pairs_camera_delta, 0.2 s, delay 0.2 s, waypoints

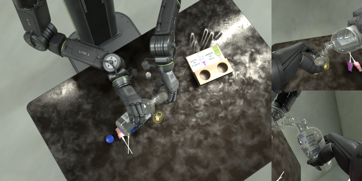R 0 96 1106, 5 93 35, 57 26 -78, 55, tips 15 6 105, 17 72 105, 3 74 105, -11 74 102, -24 70 92. L 91 25 1181, -34 61 72, -73 -65 20, 31, tips 13 -17 104, 20 -61 105, 5 -60 105, -8 -34 48, -18 -34 44. Base. Camera 1287, 0 -24 -97

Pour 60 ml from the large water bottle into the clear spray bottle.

R: position x=+0 y=+1 z=+4 rotation rx=+2.0 ry=+2.4 rz=-0.6 grip=-14 thumb thumb_x=+1 thumb_y=+34 thumb_z=-7 index index_x=-1 index_y=-17 index_z=-2 middle middle_x=+0 middle_y=-11 middle_z=-1 ring ring_x=+0 ring_y=-3 ring_z=+0 little little_x=+0 little_y=-1 little_z=+0 | L: position x=+0 y=+0 z=+1 rotation rx=-0.6 ry=-0.6 rz=+0.3 grip=-14 thumb thumb_x=+1 thumb_y=-17 thumb_z=-4 index index_x=-1 index_y=+8 index_z=-2 middle middle_x=+0 middle_y=+8 middle_z=-2 ring ring_x=+0 ring_y=+0 ring_z=+0 little little_x=+0 little_y=+0 little_z=+0 | base forward=+0 left=+1 turn_left=+0.0
